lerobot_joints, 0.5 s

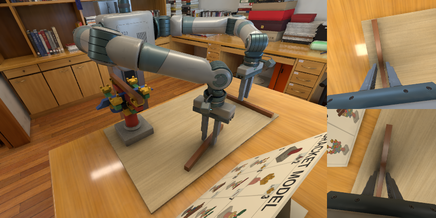R joints 96 8 -113 62 -74 73 -54, 735 -41 775, 0 0 -100, -97 -24 0, 30. L joints 88 45 -93 92 89 -86 45, 655 300 795, 0 0 -100, -2 -100 0, 30. Torso joints 578. Base. Camera 1012 -413 1223, -70 45 -56, 58 81 -7
{"right_j1.pos": 96.0, "right_j2.pos": 8.1, "right_j3.pos": -113.4, "right_j4.pos": 61.7, "right_j5.pos": -73.8, "right_j6.pos": 73.3, "right_j7.pos": -53.9, "right_grip.pos": 23, "left_j1.pos": 88.3, "left_j2.pos": 45.3, "left_j3.pos": -92.8, "left_j4.pos": 91.6, "left_j5.pos": 88.5, "left_j6.pos": -85.6, "left_j7.pos": 45.2, "left_grip.pos": 24, "t1.pos": 577.6, "forward.pos": 0.0, "left.pos": 0.0, "turn_left.pos": 0.0}

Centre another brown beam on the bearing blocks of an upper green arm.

{"right_j1.pos": 95.4, "right_j2.pos": 7.9, "right_j3.pos": -113.7, "right_j4.pos": 61.5, "right_j5.pos": -74.0, "right_j6.pos": 72.7, "right_j7.pos": -53.9, "right_grip.pos": 23, "left_j1.pos": 88.3, "left_j2.pos": 45.3, "left_j3.pos": -92.8, "left_j4.pos": 91.7, "left_j5.pos": 88.5, "left_j6.pos": -85.6, "left_j7.pos": 45.2, "left_grip.pos": 24, "t1.pos": 577.5, "forward.pos": 0.1, "left.pos": 0.0, "turn_left.pos": 0.0}
